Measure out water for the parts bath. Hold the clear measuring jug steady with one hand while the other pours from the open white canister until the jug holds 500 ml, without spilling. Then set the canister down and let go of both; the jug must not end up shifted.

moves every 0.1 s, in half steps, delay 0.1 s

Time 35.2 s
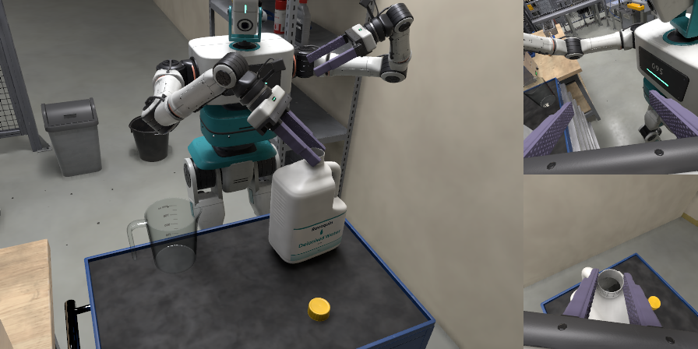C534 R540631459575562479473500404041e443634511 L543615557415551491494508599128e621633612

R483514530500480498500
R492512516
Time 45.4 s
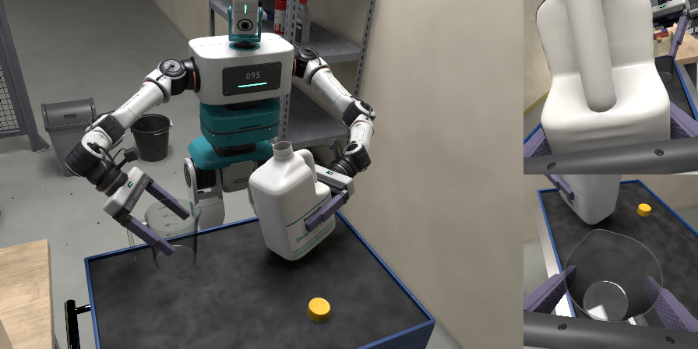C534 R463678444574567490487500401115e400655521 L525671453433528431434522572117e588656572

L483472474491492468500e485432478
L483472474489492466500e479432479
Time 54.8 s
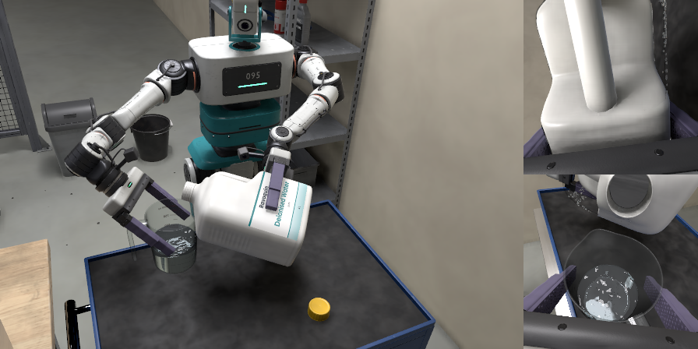C534 R463678444574567490487500401115e400656521 L511657429486523404481595525117e558633559

hold
hold
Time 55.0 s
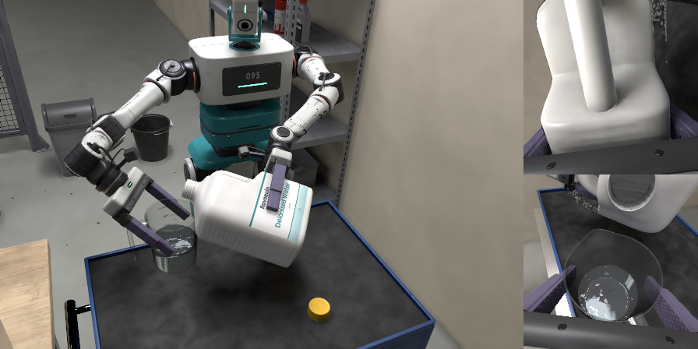C534 R463678444574567490487500401115e400656521 L511658429485523404478594526117e558633559

hold
hold
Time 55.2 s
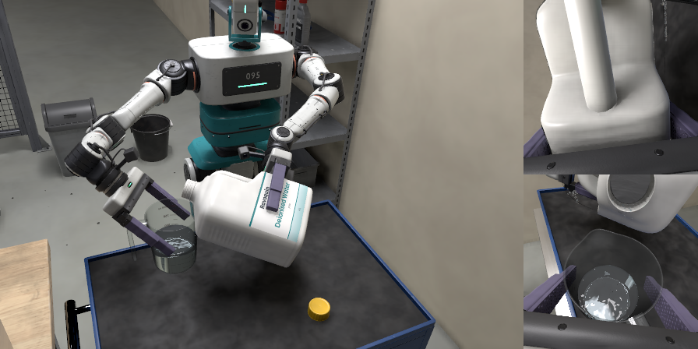C534 R463678444574567490487500401115e400656521 L511657429485523404479594526117e558633559

hold
hold
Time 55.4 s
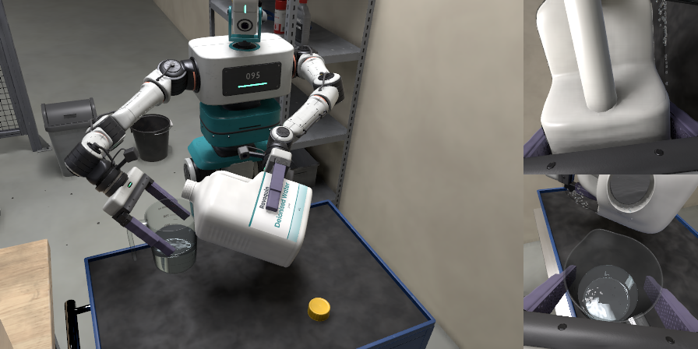C534 R463678444574567490487500401115e400656521 L511658429485523404479594526117e558633559

hold
hold
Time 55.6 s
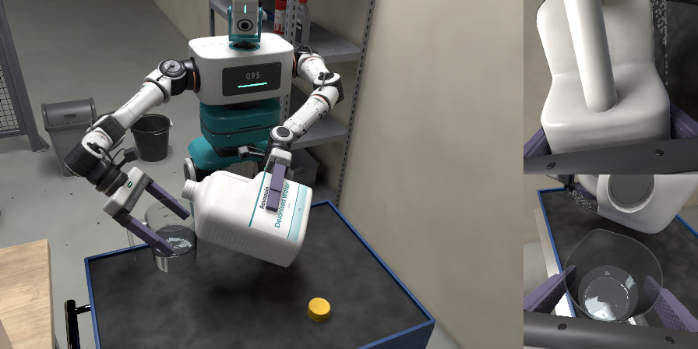C534 R463678444574567490487500401115e400656521 L511658429485523404479594526117e558633559

hold
hold
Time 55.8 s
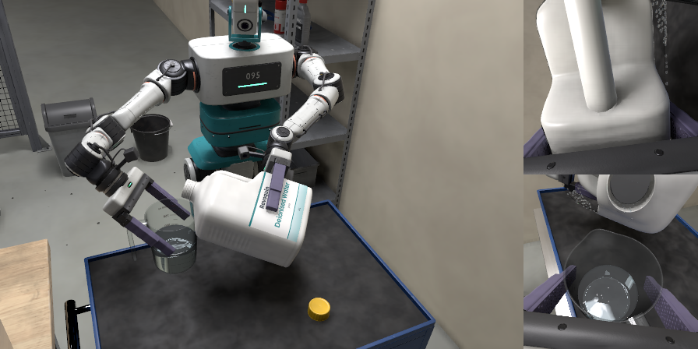C534 R463678444574567490487500401115e400656521 L511657429485523404479594526117e558633559

hold
hold
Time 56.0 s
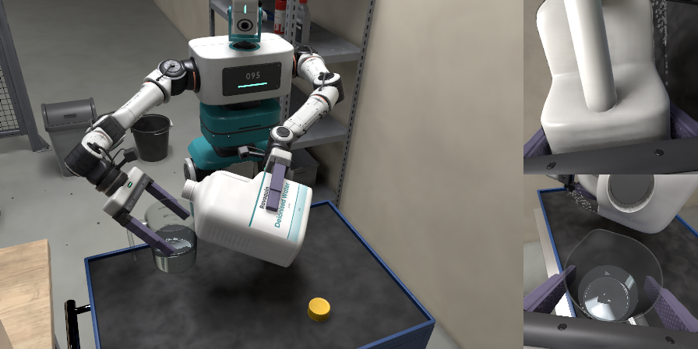C534 R463678444574567490487500401115e400656521 L511658429485523404479594526117e558633559

L502496504502502504500
L504498508504502508500
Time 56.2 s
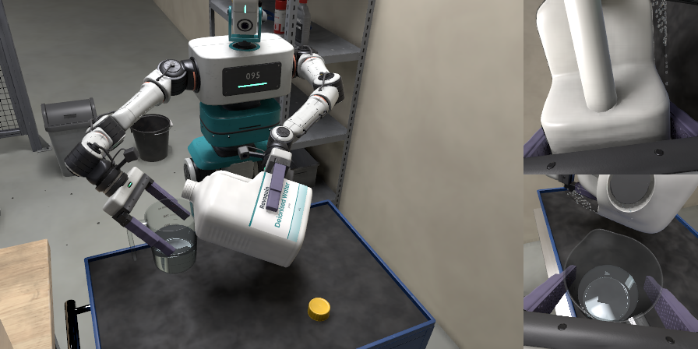C534 R463678444574567490487500401115e400656521 L511658430485523404479594526117e559633559

L510500512510504512500
L512504516516506518500
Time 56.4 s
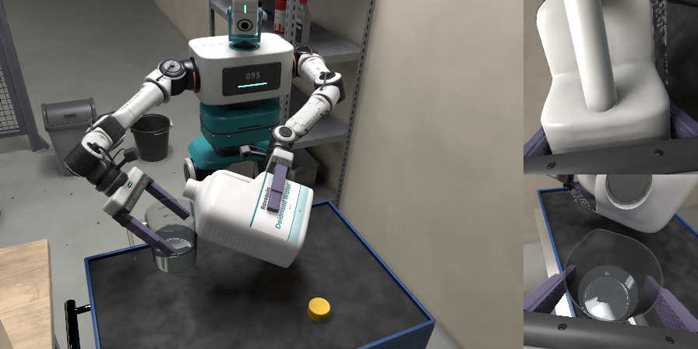C534 R463678444574567490487500401115e400656521 L511658430484525404477593528117e560632559

L520506520519508522500e530464511
L519508524521508525500e532464515
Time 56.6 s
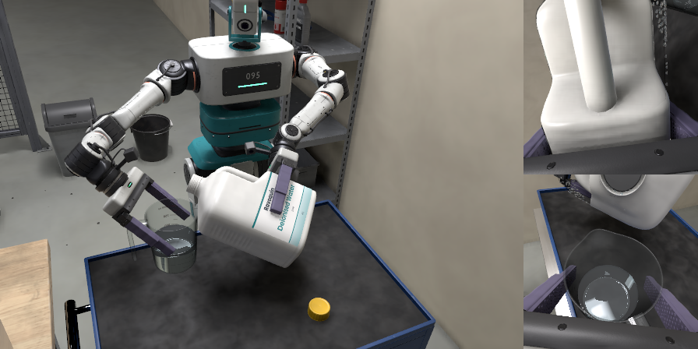C534 R463678444574567490487500401115e400656521 L513660432478531408470588537117e564628561

L523504525521506525500e538486513
L521504527521506527500e546514511
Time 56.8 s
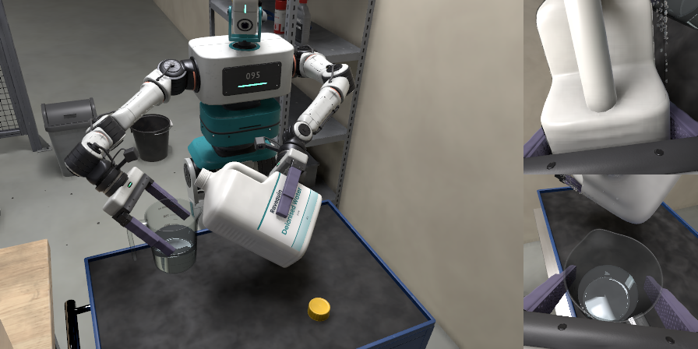C534 R463678444574567490487500401115e400656521 L515661435473536411464583544117e566626562

L521504527519506528500e550528513
L519506526517506530500e546536511
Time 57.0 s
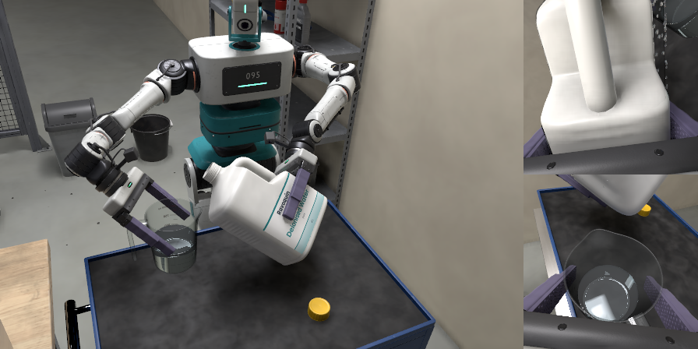C534 R463678444574567490487500401115e400656521 L518663438466542416456572554117e574629564

L519506526515508530500e544542513
L517504528513508532500
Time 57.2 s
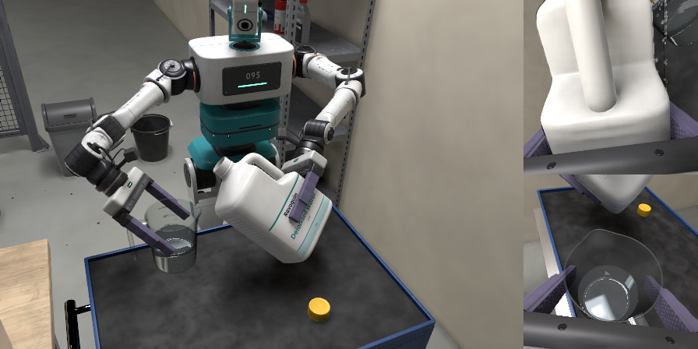C534 R463678444574567490487500401115e400656521 L520665441459544420450562560117e578634565

L517504530511506534500
L515502530509506534500
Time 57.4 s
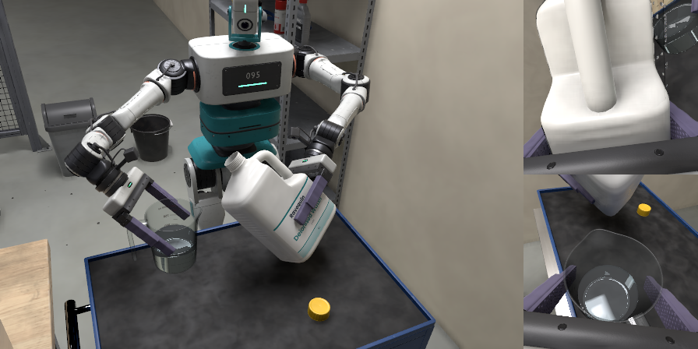C534 R463678444574567490487500401115e400656521 L522666444453544423446555564117e581636566

L513502528507506534500
L511502528507506536500
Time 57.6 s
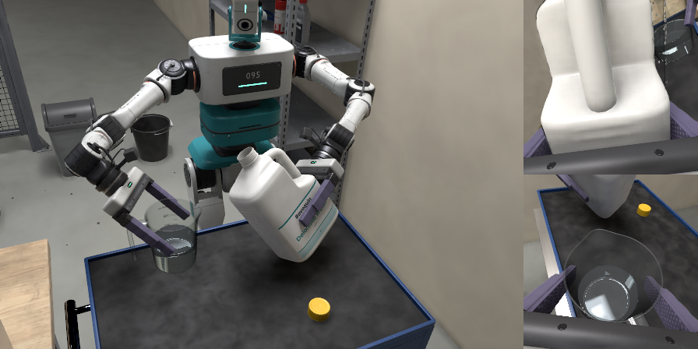C534 R463678444574567490487500401115e400656521 L524668447444539427440542568117e586645569

L509504530505506536500
L511504528505508536500
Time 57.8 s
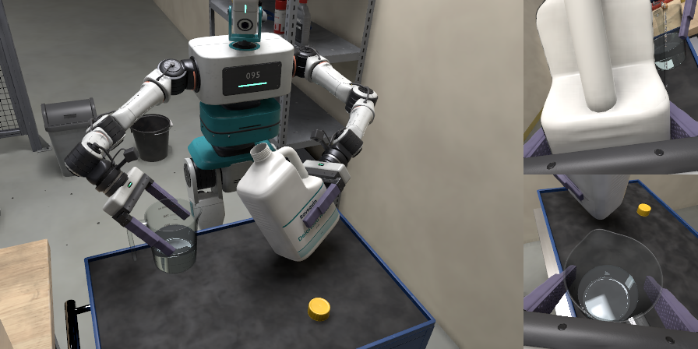C534 R463678444574567490487500401115e400656521 L525669451437533429437531571117e589652571

L509504526503508534500
L509506524503506534500
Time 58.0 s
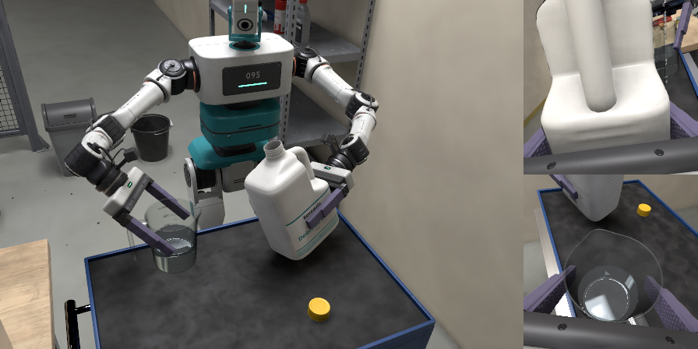C534 R463678444574567490487500401115e400656521 L527670453431526432435521573117e589659573

L507512526503508536500
L507518524503508534500
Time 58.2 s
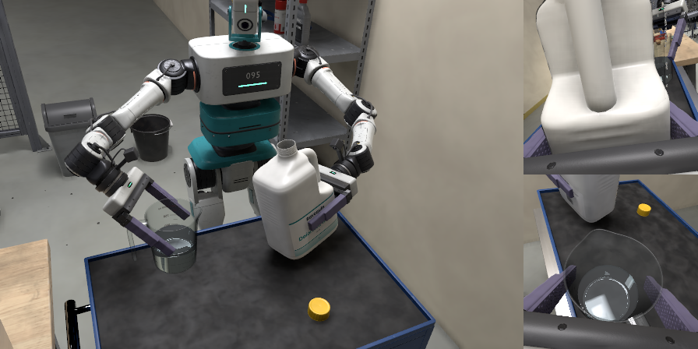C534 R463678444574567490487500401115e400656521 L527671455428519433435515574117e589662574

L506524518501506526500
L502524512502504514500
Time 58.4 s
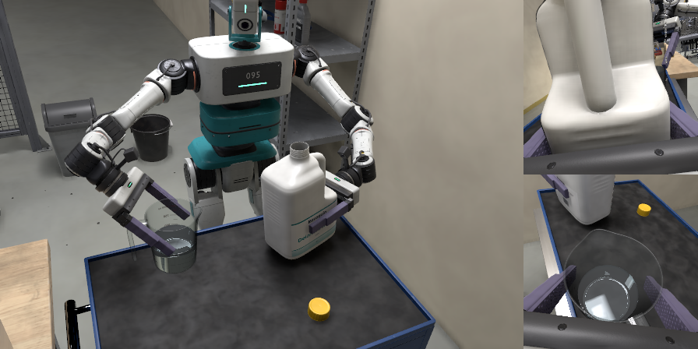C534 R463678444574567490487500401115e400656521 L529674458424510436436505577117e588668576

L500518506502502506500
L498506502
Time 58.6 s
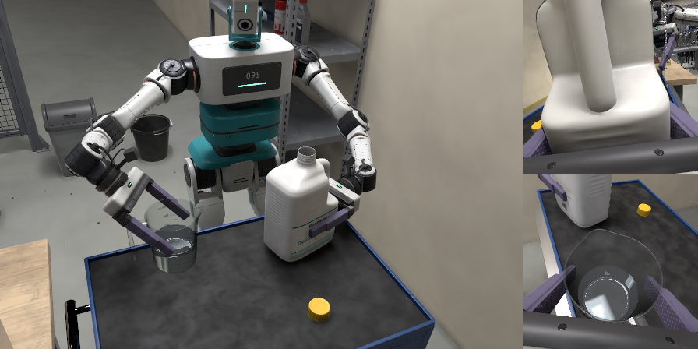C534 R463678444574567490487500401115e400656521 L529678459423506437437501578117e586672577

L498502502
L498502502500500500500
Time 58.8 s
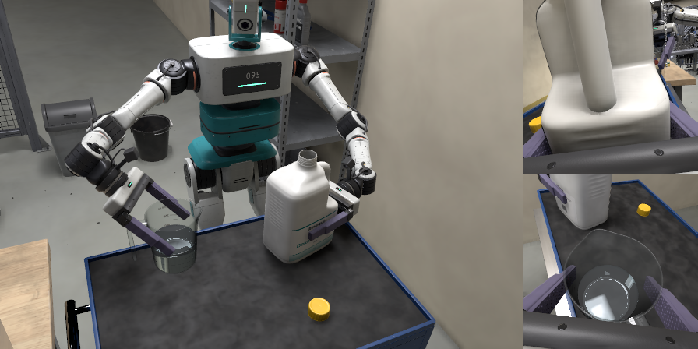C534 R463678444574567490487500401115e400656521 L529679459422505437437500578117e585673577

L500502502
hold
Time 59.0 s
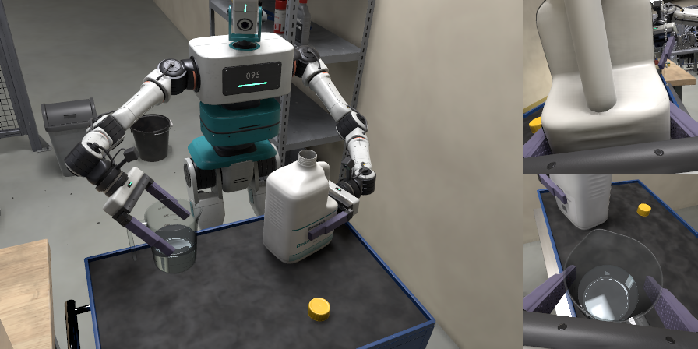C534 R463678444574567490487500401115e400656521 L529679459422505437437500578117e585673577

hold
L500494500500500500500
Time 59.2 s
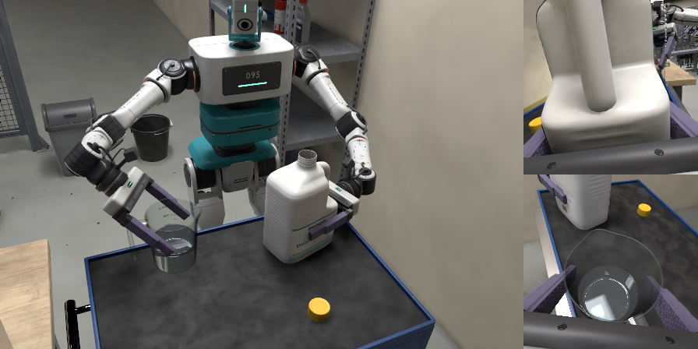C534 R463678444574567490487500401115e400656521 L529679459422505437437500578117e585673577

hold
hold
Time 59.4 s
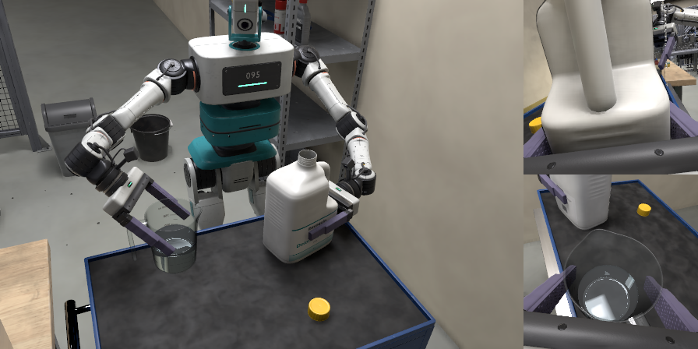C534 R463678444574567490487500401115e400656521 L529679459422505437437500578117e585673577

hold
R500500502500500500513 L500500502500500500511
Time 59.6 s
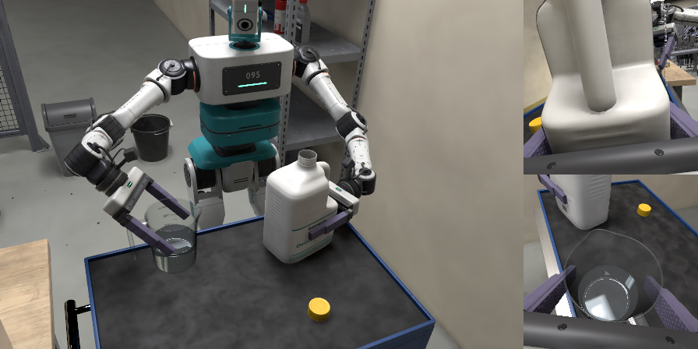C534 R463678444574567490487500401115e400656521 L529679459422505437437500578117e585673577

hold
hold
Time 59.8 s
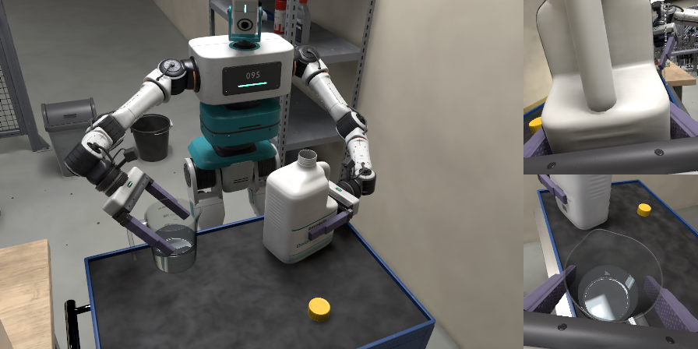C534 R463678444574567490487500401115e400656521 L529679459422505437437500578117e585673577

hold
hold
